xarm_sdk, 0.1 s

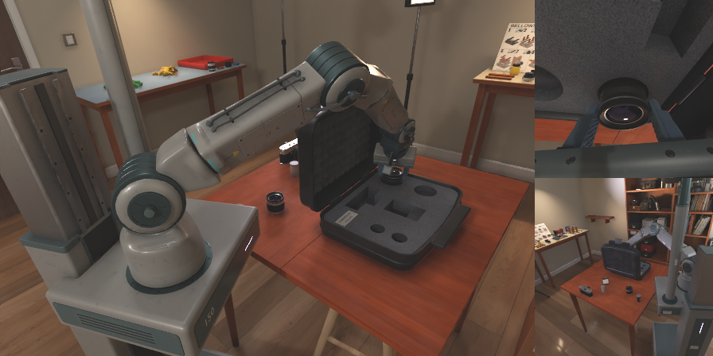R 487 585 819, 5 48 -87, -99 12 1, 59. Base. Camera 420 -395 1342, -30 82 -49, 95 30 -7
arm.set_servo_cartesian([486.6, 585.1, 818.9, 179.7, 29.0, -96.9])
arm.set_gripper_position(459)
base.move(0.0, 0.0, 0.0)

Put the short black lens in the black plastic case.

arm.set_servo_cartesian([485.8, 584.3, 817.2, 179.6, 29.1, -96.9])
arm.set_gripper_position(381)
